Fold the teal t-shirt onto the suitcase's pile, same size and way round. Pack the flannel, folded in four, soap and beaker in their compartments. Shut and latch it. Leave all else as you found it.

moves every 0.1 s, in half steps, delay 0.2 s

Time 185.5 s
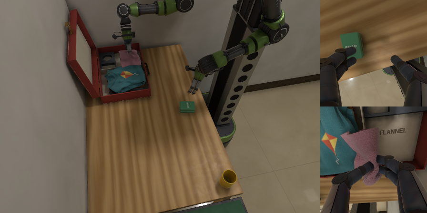C553 R456723526500600501480499598000t500493641i512510645m488510645e536659559 L549731459475597497524509597070t500544646i512457647m488457647e635649476

R494532540
R494532538508500502500
R494532538508500502500
R494532538510500503500
R494532538510500503500
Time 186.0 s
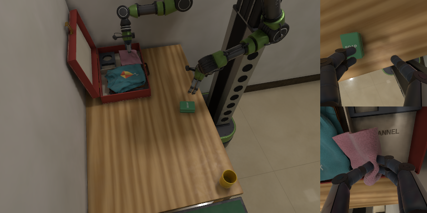C553 R454729533500600504480496598000t500493641i512510645m488510645e535658560 L549731459475597497524509597070t500544646i512457647m488457647e635649476

R494530534510500503500
R496528532510500501500
R497522526508500502500
R499518520508500502500
R499510514
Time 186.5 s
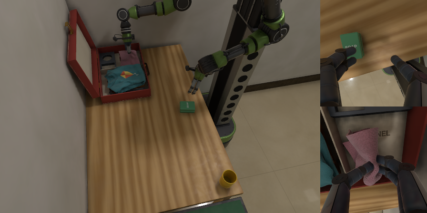C553 R453736540498599511480489597000t500493641i512510645m488510645e533658561 L549731459476597497524509597070t500544646i512457647m488457647e635649476

hold
hold
R502500500
hold
hold
hold
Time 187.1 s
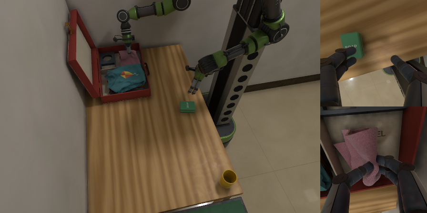C553 R452738542498599514480486597000t500493641i512510645m488510645e533658561 L549731459475597497524509597070t500544646i512457647m488457647e635649476

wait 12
R502500504
R500502506
R499508512502500500500
R497512514504500502500
R497516518506500502500
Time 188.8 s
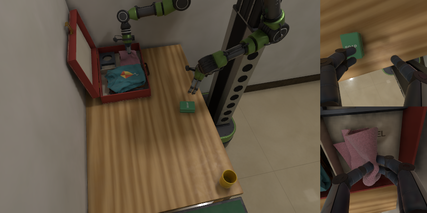C553 R452738543498599514480486597000t500493641i512510645m488510645e533658561 L549731459476597497524509597070t500544646i512457647m488457647e635649476

R497518520508500502500
R495518520508500502500
R497520518508500502500
R497522518508500502500
R497524516508500502500
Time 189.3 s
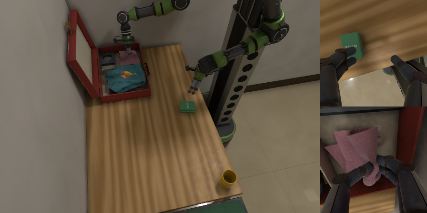C553 R451741546497598518480482596000t500493641i512510645m488510645e531657561 L549731459476597497524509597070t500544646i512457647m488457647e635649476

R497524516506500502500
R497526514506500504500m500479490
R497524512506500504500
R499524510506500502500i500479489
R498520508
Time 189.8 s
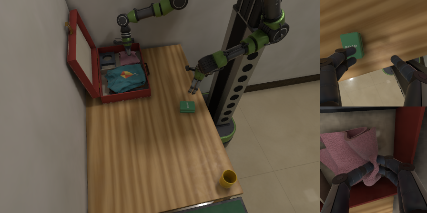C553 R450746550496597523480477595000t500493641i512510645m488511645e529656561 L549731459475597497524509597070t500544646i512457647m488457647e635649476

R498516506504500502500
R500510504
hold
hold
hold
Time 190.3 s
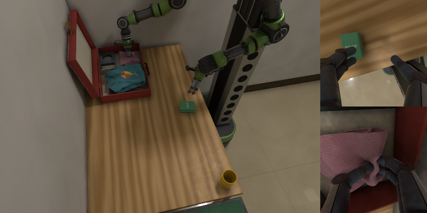C553 R450750551495597526480474595000t500493641i512510645m488510645e527655561 L549731459475597497524509597070t500544646i512457647m488457647e635649476

hold
Rt500515493i500485493m500485493
Rt500500501i500498498m500498498
R502498502t500489504i500507501m500506501
R500498504t500487504i500507501m500507501
R500496506t500484503i500510501m500510501
R500494506t500487503i500506501m500506501
R500492506t500485501i500506500m500506500
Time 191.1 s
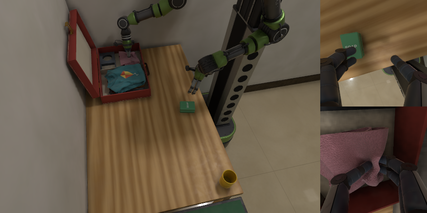C553 R450750551495597526480474595014t500485644i512516646m488516646e527655561 L549731459476597497524509597070t500544646i512457647m488457647e635649476

R502492504t500486501i500504500m500504500
R502486502t500488501
R502480500i500502500
R502472500
R502462498t500498500i500499500m500499500
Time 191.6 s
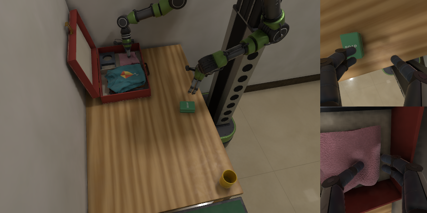C553 R449748552495597526480474595036t500470645i512523647m488523646e528656561 L549731459476597497524509597070t500544646i512457647m488457647e635649476

R504448496t500507498i500495499m500496499
R502436494t500503499i500499500m500499500
R504430492498500504500t500505500i500503500m500503500
R506432492496500508500t500501500i500506500m500506500
R505438490493500518500t500501500m500505500
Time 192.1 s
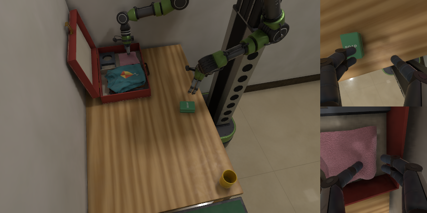C553 R449741552495597526480474595034t500471645i512522646m488522646e531657561 L549731459476597497524509597070t500544646i512457647m488457647e635649476

R505444488489498527500t500499500i500504500m500504500
R505450484488498535500
R505452482486498539500t500498500i500502500m500502500
R505456478484498539500i500502500
R503458476484496541500t500498500i500502500m500502500
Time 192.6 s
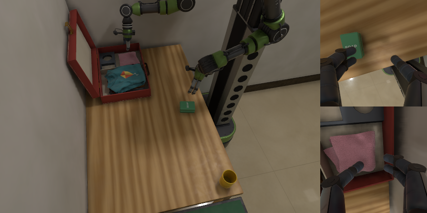C553 R450730549483596521483476596040t500471645i512528646m488528646e541660562 L549731459476597497524509597070t500544646i512457647m488457647e635649476

R501464474484496541500t500498500i500502500
R500468472486498541500t500498500i500502500m500503500
R500472468484498541500t500498500i500502500
R500476466484498541500t500498500i500502500
R500482466486498539500
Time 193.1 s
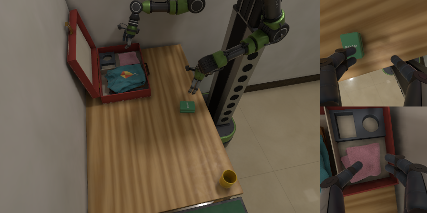C553 R449721544456589510487482598045t500468645i512531646m488531646e558663564 L549731459476597497524509597070t500544646i512457647m488457647e635649476

R498488468488498535500t500498500i500502500m500501500
R498492472490498529500t500499500
R499496476491498523500i500501500
hold
hold
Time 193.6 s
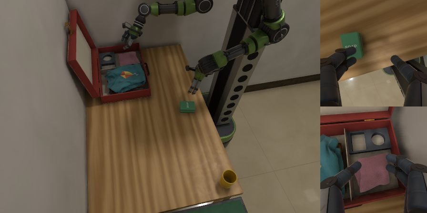C553 R448718538438578503489488599049t500466645i512533646m488532646e566664565 L549731459475597497524509597070t500544646i512457647m488457647e635649476

R502498496498500504500
hold
hold
hold
R504500498500500498500 L484498497502500498500t500503500i500497500m500497500
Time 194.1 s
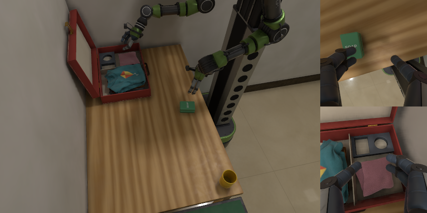C553 R448718536433574501489490599049t500466645i512533646m488532646e568664565 L549731459475597497524509597070t500544646i512457647m488457647e635649476

R510500493500498496500t500499500i500501500m500501500 L464496494502500496500
R517500489502498492500 L435494490504498494500i500497500m500497500
R523498483501498490500t500498500i500502500m500502500 L413492485503496490500
R531498476501500488500 L397490482505496488500
R538498470501500486500t500498500m500502500 L387486478505496488500t500501500i500499500m500499500
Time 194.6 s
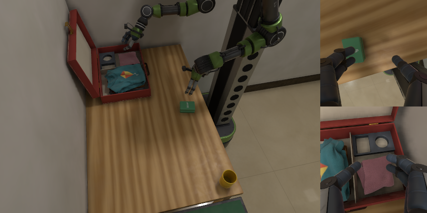C553 R449718535435576500489490599050t500466645i512533646m488533646e568664565 L544730458478597498524508597075t500547646i512455647m488455647e631652473

R544498463501500484500 L388484476505492490500
R548498459501498482500t500498500i500502500m500502500 L394484472506488494500t500502500i500498500m500498500
R554498457499498480500 L405482453506482502500
R557498453499500478500t500498500i500502500m500502500 L414482431505476510500t500502500i500498500m500498500
R563500448499500476500 L424480404503472516500
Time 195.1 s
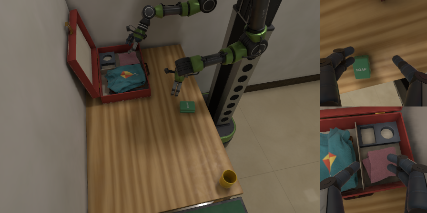C553 R458718528444583501487490599055t500463645i512536646m488535646e571664566 L521728453484599500518503598078t500548646i512453647m488453647e608661463

R565500444499500476500i500502500m500502500 L435480383501468518500t500502500i500498500m500498500
R567504440499500476500t500499500 L452480368501468518500i500498500m500498500
R569504438497500476500t500498500i500502500m500502500 L468482366499468518500t500502500i500498500m500498500
R570504434497502478500 L491486368499468518500i500498500
R572504434497502478500t500498500i500502500m500502500 L509488377497468518500t500502500i500498500m500498500
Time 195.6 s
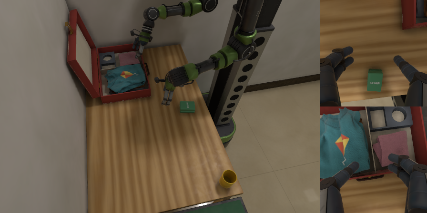C553 R470719517457590500486493599059t500461645i512538646m488537646e572663567 L509724432474597499498501600082t500550646i512451647m488451647e596663461

R576504430497502480500 L527490382495466518500
R578506427497502480500t500498500i500502500m500502500 L537492384493466516500
R580508423497502482500 L547494383493466516500i500499500m500499500
R580508421497504482500t500498500i500502500m500502500 L553494383493466516500t500501500i500499500m500499500
R579510417497504482500 L559494382493466516500
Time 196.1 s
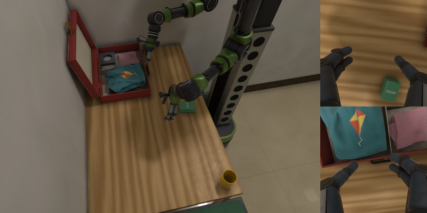C553 R485720504469595499487496599063t500459645i512540646m488539646e572663568 L512722409464593490477501597086t500552646i512449647m488449647e593663462

R581510417497504482500t500498500i500502500m500503500 L563496382493464516500t500502500i500498500m500498500
R581512415497504480500i500502500 L566496386493464516500
R581514417497504482500t500498500i500502500 L568498390495464516500
R579514417497504482500 L570498398495466514500
R580514419497504484500t500498500i500502500m500502500 L571498404493468512500i500499500m500499500
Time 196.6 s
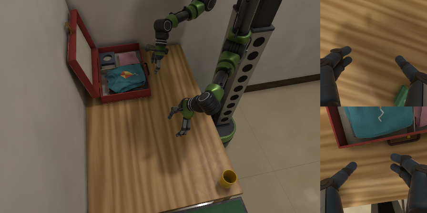C553 R500723488481598499489499599068t500457645i512542646m488542646e569664568 L524722386458588478455501589089t500554646i512448647m488448647e590664461

R578514419497504486500 L573500410493468510500
R576518422497504488500i500502500 L577500415492470508500t500501500i500499500m500499500
R574518422499506490500 L584504421492470506500m500499500
R574520422500506492500t500499500i500502500m500501500 L590506423492470504500i500499500
R574522424500506492500 L596508428492472504500t500501500m500499500
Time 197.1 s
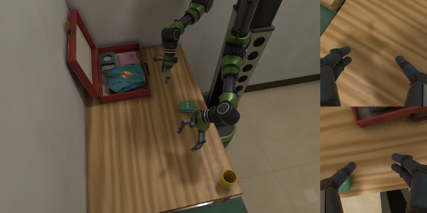C553 R514726472489599499492500600071t500455645i512544646m488544646e565664563 L537722368457584466438500578091t500555646i512447647m488447647e589664457

R572524422500506492500t500498500m500502500 L602510432494472504500t500501500i500498500m500498500
R572526424500506492500 L609512436494472504500
R572526424500506492500i500501500 L615512439494470504500t500501500
R570526424500506492500 L619514443492470504500
R568528424500506492500t500499500i500502500m500501500 L621516449492472504500t500501500
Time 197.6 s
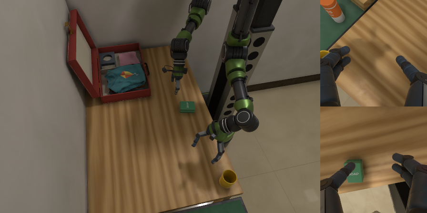C553 R528731457494600500497500600075t500453645i512545646m488545646e562663554 L556724354461581455424500565093t500555646i512445647m488445647e589664452

R564528428500506492500 L620516455494474502500
R558526435500506492500 L612516462494476502500
R549522445 L596514470496478502500
R538518458500504496500 L575510480496482502500
R525510475 L547506489
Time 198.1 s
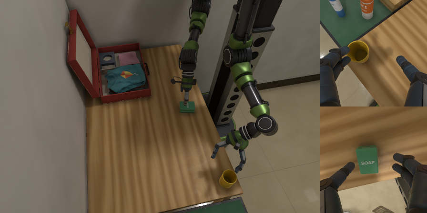C553 R539736444499600501500499600076t500453645i512547646m488546646e560661545 L577727345467578447415500553094t500556646i512445647m488445647e590663448

L526502497
L512500499
hold
hold
hold
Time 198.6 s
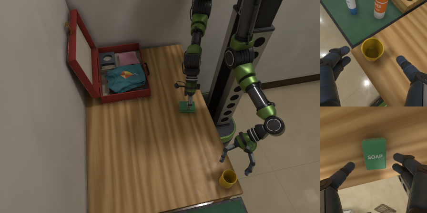C553 R543738440500600501502499600076t500453645i512547646m488546646e560660539 L584728343470577444412500548094t500556646i512445647m488445647e592663446

hold
R500500502
L502496504
R500500504
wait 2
L500498502
hold
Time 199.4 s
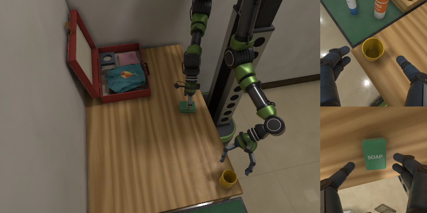C553 R543738440500600501502499600076t500453645i512547646m488546646e560660539 L585728343470577444412500547094t500556646i512445647m488445647e592663446

hold
R502502502 L500504500
R502506502 L500512498t500501500i500499500
R504512504 L500522494t500497500i500502500m500503500
R504518504i500499500 L498530492t500498500m500502500
R506524506 L495538488
R506528504t500501500 L493542486t500493500i500506500m500506500
R506534504 L493544482t500500499i500500499m500501500
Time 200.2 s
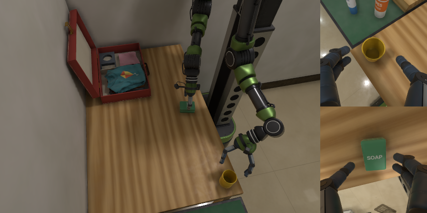C553 R543740440500600501502499600076t500453645i512547646m488546646e560660539 L584732342470577444412500548091t500555646i512446647m488447647e592663443

R504536504i500499500m500499500 L491544482t500495500i500504500m500504500
R502536504t500501500i500498500 L491542482t500499500i500502500m500501500
R500534504t500501500i500499500 L491538480t500495500i500504500m500504500
R500528502t500505500i500496500m500496500 L491530484t500499500i500502500m500502500
R500524502t500501500i500499500m500499500 L493522486t500495500i500504500m500504500
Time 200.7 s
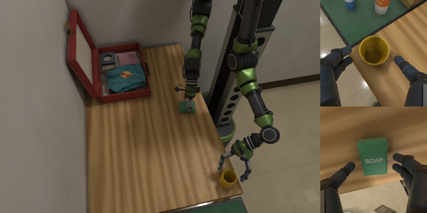C553 R544746441500600501502499600075t500454645i512545646m488546646e560659537 L583740338470577444412500548083t500550646i512450647m488450647e594661436

L496514492t500501500i500501500m500500499
Lt500501500m500499500
Li500499500m500499500
Rt500501500i500499500m500499500 Lt500500499i500501500m500501500
Rt500505500i500496500m500496500 Lt500495500i500504500m500505500
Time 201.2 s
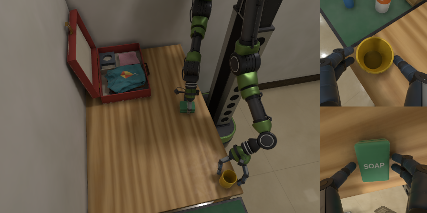C553 R544750441500600501502499600072t500455645i512544646m488544646e560659535 L581744336470577444412500548079t500549646i512453647m488452646e595660433

Rt500502500i500498500m500498500 Lt500497500i500502500m500503500
Rt500506500i500495500m500495500 Lt500494500i500505500m500505500
Rt500502500i500498500m500497500 Lt500497500i500503500m500503500
Rt500505500i500497500m500497500 Lt500496500i500503500m500503500
Rt500502500i500497500m500497500 Lt500497500i500503500m500503500
Rt500505500i500496500m500497500 Lt500496500
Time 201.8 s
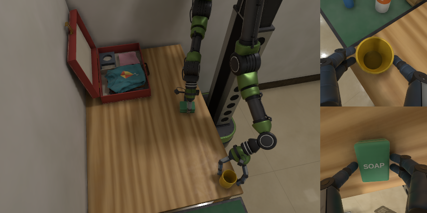C553 R544750441500600501502499600062t500460645i512540646m488540646e560659535 L581744336470577444412500548069t500543645i512457647m488457646e595660433

Rt500501500i500498500 Lt500491499i500507500m500507500
Rt500504500i500497500m500497500 Lt500497500i500502500m500502500
Rt500508499i500494500m500494500 Lt500493499i500506499m500506499
Rt500513498i500490499m500490499 Lt500489498i500510499m500509499
Rt500515497i500489499m500489499 Lt500485497i500513498m500512498
Rt500516496i500487498m500487498
Lt500484497i500514498m500512498
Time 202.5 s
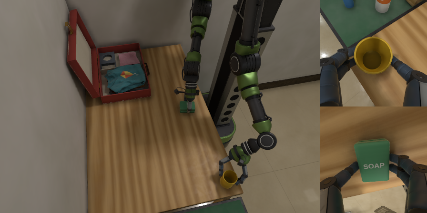C553 R544750441500600501502499600055t500464645i512536647m488537646e560659535 L581744336470577444412500548056t500536645i512462646m488463646e595660433

hold
Rt500515497i500486498
Lt500485497
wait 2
R500484502 L500482502
R500468502 L500464502
R498444504 L498442504
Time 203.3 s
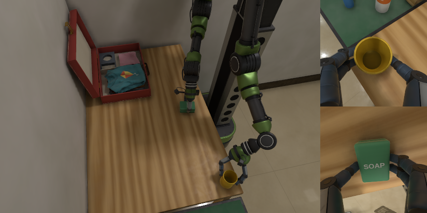C553 R544750441500600501502499600054t500465645i512536647m488536646e560659535 L581744336470577444412500548055t500535645i512463646m488464646e595660433

R496430506 L496430506
R487424515 L487426511500506500500
R477428523500498500500 L477432519500512500500
R460436540500496498500 L458440530500516500500
R443442555500494498500 L438450544500520500500
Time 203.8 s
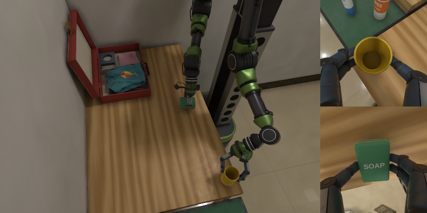C553 R542738442500600500502500600054t500465645i512536647m488536646e560661541 L580732337469577445413500549055t500535645i512463646m488464646e593662439

R426450570500492500500 L419456555500520500500
R416456581 L408462565500522502500
R413464583500494500500 L404466568498522502500
R415470583500494500500 L406472567498522502500
R416476581500494500500 L410476565500524502500
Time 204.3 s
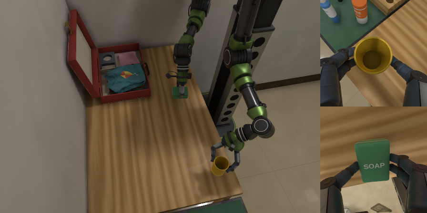C553 R530730453501600500498500600054t500465645i512536647m488536646e560662549 L567725345463577449419500559055t500535645i512463646m488464646e590663446

R420482579502494502500 L413480563500526500500
R422484579502494502500 L415482561500526500500
R422486577 L415484561500528500500
R424488578500496500500 L415484561500528502500
R422488581500496500500 L415484563500528502500
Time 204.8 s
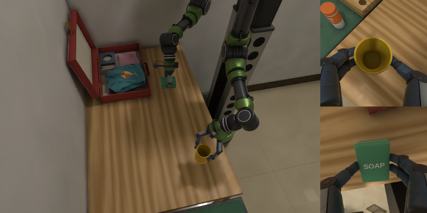C553 R513726469501600500494500600054t500465645i512536647m488536646e561663557 L547721358455577456431501572055t500535645i512463646m488464646e588664456

R422490581500496500500 L418486565500528502500
R420490581500496500500 L418486565500528502500
R422492579500496502500 L420488565500528502500
R420492577500494502500 L420490567500528502500
R420494577 L422490569500526502500
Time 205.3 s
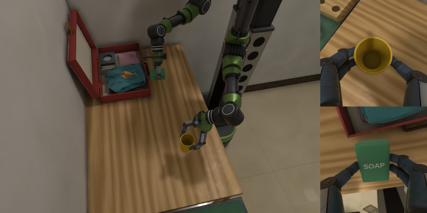C553 R498724484501600500491500600054t500465645i512536647m488536646e560663559 L531718370447577465445500584055t500535645i512463646m488464646e589664459

R418496577502494500500 L424492570500526500500
R418498579 L426492572500526500500
R416500579502494500500 L426494576500524500500
R414500579 L428494578500524502500
R412500579500494500500 L428494580500524502500
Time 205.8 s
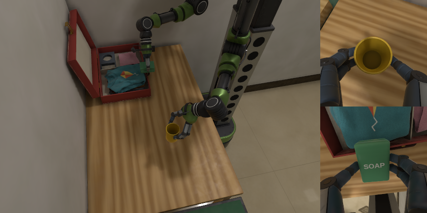C553 R484724497501600500488500599054t500465645i512536647m488536646e556663558 L517717382442577473459500591055t500535645i512463646m488464646e590664460

R412500577 L431494582500524502500
R412502577500494500500 L433496584502522502500
R414504573 L433496586502522502500
R416504567500494502500 L435496588502522502500
R419504557 L435496588500524500500
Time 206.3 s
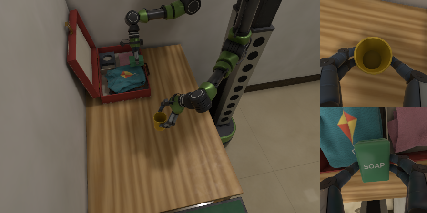C553 R465724513501600500484500599054t500465645i512536647m488536646e543661557 L502717399438577483474500597055t500535645i512463646m488464646e591664461

R423506548500496502500 L437496588500524500500
R426508542 L437498588500522500500
R428512538502496500500 L439498588500522502500
R432516532 L439500590500522502500
R433522528 L441498589500520502500
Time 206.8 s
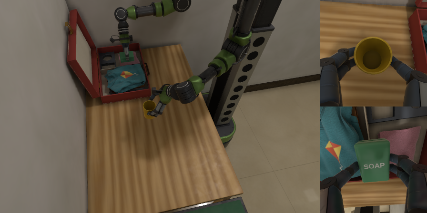C553 R450726522501600500482500598054t500465645i512536647m488536646e530656557 L489716416437577492488500599055t500535645i512463646m488464646e591664459

R439524521 L445500587502520502500
R447522517 L450500579502518502500
R457518510500498502500 L462500566502516500500
R468514508 L471500552500512500500
R480508505 L482498533
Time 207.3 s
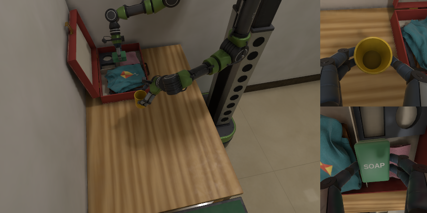C553 R438731526501600501480500598054t500465645i512536647m488536646e516649556 L479717432436577501501500600055t500535645i512463646m488464646e589664457

hold
L498498508
R500498500
hold
hold
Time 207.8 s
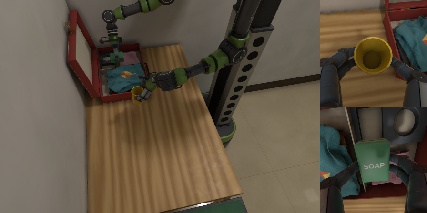C553 R435732527501600501480500598054t500465645i512536647m488536646e512646556 L476717436436577502504500600055t500535645i512463646m488464646e588664456

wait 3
Re502512500 Le498512500
R504496500e506522502 Le500518500
Re508534502 L502496500e500526500
R502494500e510538501 Le500530500
Re510542501 L502496500e500536500
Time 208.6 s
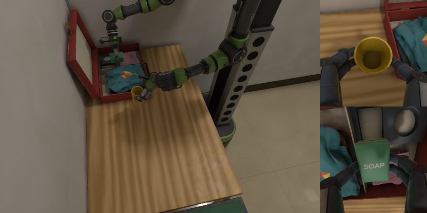C553 R435732526500600501480499598054t500465645i512536647m488536646e513649556 L476717436436577503504500600055t500535645i512463646m488464646e588666456

Re510546501 Le500540500
Re508552502 Le498546500
Re508554502 Le498550498
Re508558502 Le496554498
Re506560502 Le496556498
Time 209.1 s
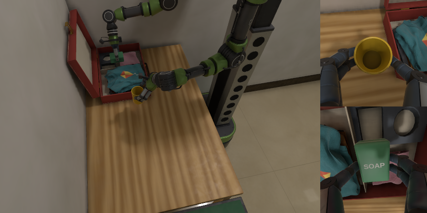C553 R435732526500600501480499598054t500465645i512536647m488536646e515658557 L476717436436577503504500600055t500535645i512463646m488464646e588673456

Re504560502 Le494558496
Re502560502 Le492558496
Re500560500 Le492558494
Re500558500 Le490558495
Re498558500 Le488558495
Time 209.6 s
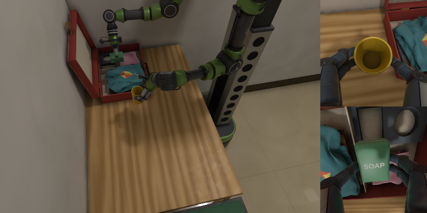C553 R435732526500600501480499598054t500465645i512536647m488536646e517670557 L476717436436577502504500600055t500535645i512463646m488464646e588684456

Re496556500 Le488558493
Re494556500 Le486558493
Re494554500 Le483558491
R502498502e492554498 Le483558491
Re492554498 Le481558491
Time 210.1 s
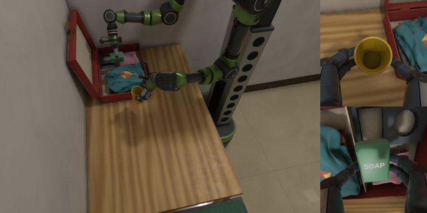C553 R435732526500600501480500598054t500465645i512536647m488536646e517681557 L476717436436577503504500600055t500535645i512463646m488464646e586695455

Re490552499 Le481558489
Re488552499 Le479558489
R502498500e488552499 Le477558487
Re488546499 Le477552489
Re488538499 L502500502e481544491
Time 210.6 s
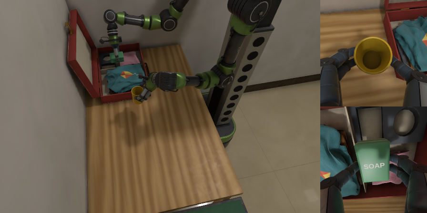C553 R435732526500600501480499598054t500465645i512536647m488536646e516690557 L476717436436577502504500600055t500535645i512463646m488464646e583704454

Re490528499 Le483534491
Re492522498 Le488526493
hold
R502500502e494512500 Le492514496
hold
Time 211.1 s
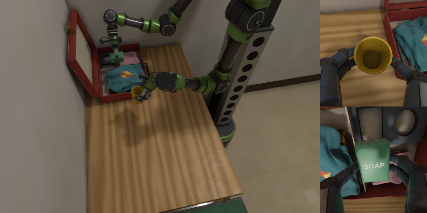C553 R435732526500600501480500598054t500465645i512536647m488536646e515697557 L476717436436577503504500600055t500535645i512463646m488464646e580712452

hold
L502500500
R502498500
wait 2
R494498498498500500500
R486498497
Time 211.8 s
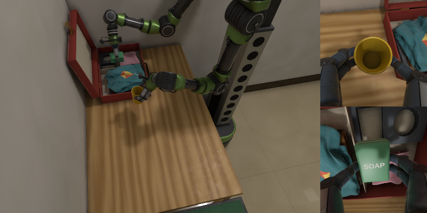C553 R435732526500600501480499598054t500465645i512536647m488536646e514699556 L476717436436577503504500600055t500535645i512463646m488464646e579714452

R474500495496500500500
R466502494496500500500
R458504494496500500500
R456504493494500500500
R456508493494500500500
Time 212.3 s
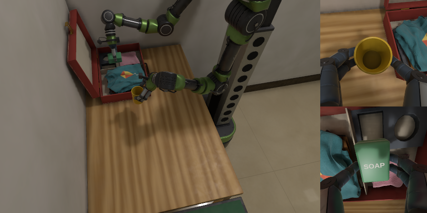C553 R431733526501600499480501598054t500465645i512536647m488536646e511697556 L476717436436577503504500600055t500535645i512463646m488464646e579714452

R459510492494500500500t500514498i500486497m500486497
R464516494494500500500
R470520494
R474526495496500500500
R480532497496500500500
